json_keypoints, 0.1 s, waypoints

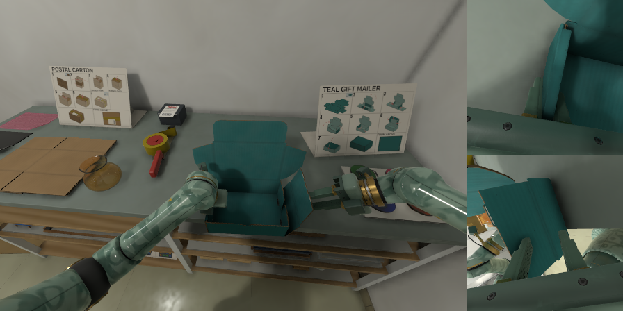R 436 -196 953, 16 75 -64, -12 -63 -77, 40. L 463 107 860, 41 0 -91, 3 -100 1, 9. Base. Head 5 43. Camera 143 7 1391, 72 6 -69, 9 -100 0
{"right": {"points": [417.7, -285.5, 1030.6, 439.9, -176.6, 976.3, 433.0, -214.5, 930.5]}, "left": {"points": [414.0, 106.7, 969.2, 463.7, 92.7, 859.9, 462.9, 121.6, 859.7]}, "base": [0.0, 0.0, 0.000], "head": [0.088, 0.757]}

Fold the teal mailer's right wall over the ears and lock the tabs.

{"right": {"points": [468.1, -258.2, 1031.7, 469.2, -135.9, 982.5, 470.1, -214.8, 907.3]}, "left": {"points": [412.6, 106.4, 963.2, 463.5, 97.4, 854.4, 463.1, 117.4, 854.4]}, "base": [-0.1, -0.1, 0.001], "head": [0.097, 0.761]}
